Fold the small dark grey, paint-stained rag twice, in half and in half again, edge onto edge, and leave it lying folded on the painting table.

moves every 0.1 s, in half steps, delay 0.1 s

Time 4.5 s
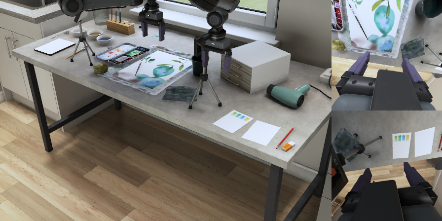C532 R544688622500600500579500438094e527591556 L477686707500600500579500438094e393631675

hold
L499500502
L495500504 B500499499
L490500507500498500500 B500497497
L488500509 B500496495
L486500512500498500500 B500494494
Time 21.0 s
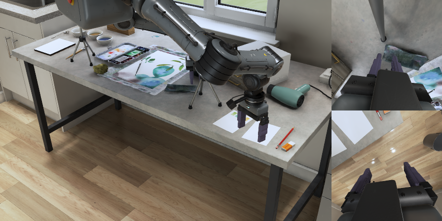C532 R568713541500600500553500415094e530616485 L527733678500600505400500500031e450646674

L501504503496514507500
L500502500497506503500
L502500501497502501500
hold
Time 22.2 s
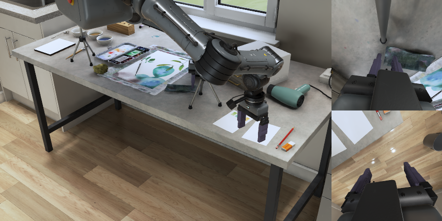C532 R568713541500600500553500415094e530616485 L528741679493600500400493504031e461639671

L500510500
hold
hold
L498508499500500500470
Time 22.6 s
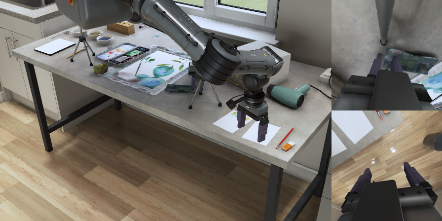C532 R568713542500600500553500415094e530616485 L528743679494600500400494504030e462639671

hold
hold
hold
L496506501
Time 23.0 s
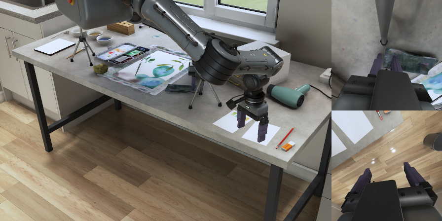C532 R568713542500600500553500415094e530616485 L529743679495600500400495504022e462639671

hold
hold
hold
L496494499
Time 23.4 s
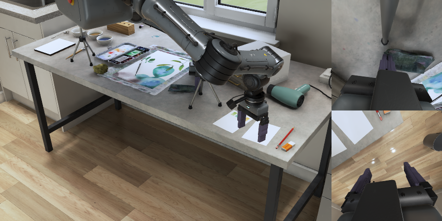C532 R568713542500600500553500415094e530616485 L529743679494600500400494505003e462638670

L499482497
L506476500
L515474500
L515480499
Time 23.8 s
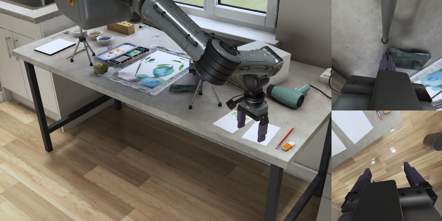C532 R568713541500600500553500415094e530616485 L530739679494600500400494504003e461639672

L507492498
hold
hold
hold
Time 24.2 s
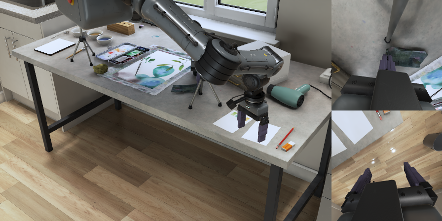C532 R568713541500600500553500415094e530616485 L531737679494600500400494504003e462638672

hold
L491484503499500489500
L476470503499500477500
L457466503497502470500
L449468501496502467500
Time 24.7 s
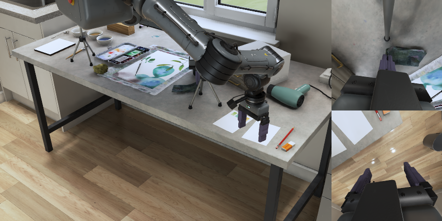C532 R568713541500600500553500415094e530616485 L529734680502600500400502504003e451644675

L447474502496502467500
L444484503498504466500
L442496503497504463500
L443506501497502463500
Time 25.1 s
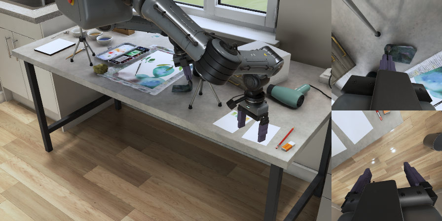C532 R568713541500600500553500415094e530616485 L518728680526596498404527506003e422651683

L449516503497502463500
L456524501497504463500
L466532502496504465500
L476536503498502468500
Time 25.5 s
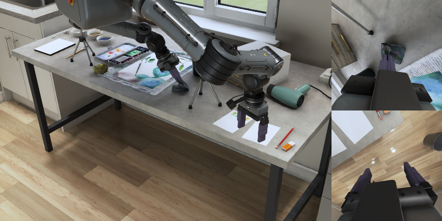C532 R568713541500600500553500415094e530616485 L506731680551586495414551507003e397649686

L487530502500500473500
L494522500500500479500
L500512500
hold
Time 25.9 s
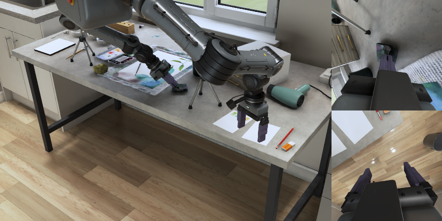C532 R568713541500600500553500415094e530616485 L503738681567574493427567507003e390649683

hold
hold
L498500499500500500511
hold
hold
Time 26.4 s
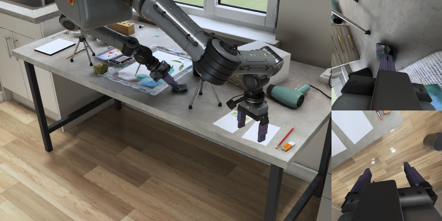C532 R568713541500600500553500415094e530616485 L503738681568573493427568507003e390649683

hold
hold
hold
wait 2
L479484502499500502540
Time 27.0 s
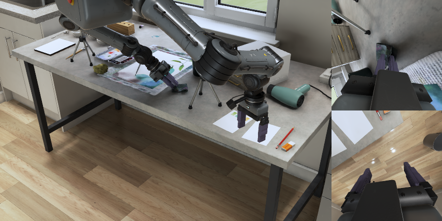C532 R568713541500600500553500415094e530616485 L502738681568573493427568507014e389649683

L459466504501500504540
L449450507501500509540
L456438505501500515540
L463430505502500521540
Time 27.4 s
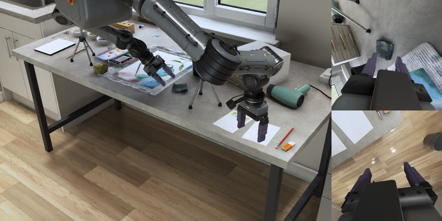C532 R568713541500600500553500415094e530616485 L494730682564577494424564508054e382644686

L467434504503500524500
L476458503501500523500
L485484501500500521500
L496496501500500513500
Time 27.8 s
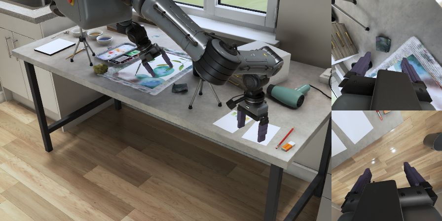C532 R568713542500600500553500415094e530616485 L487718682550586495414550508093e379637694

hold
hold
hold
L500500500
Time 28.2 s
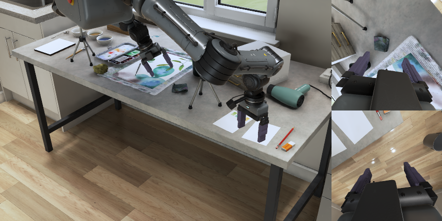C532 R568713541500600500553500415094e530616485 L487718682547588495412547508094e380637695

hold
hold
hold
hold
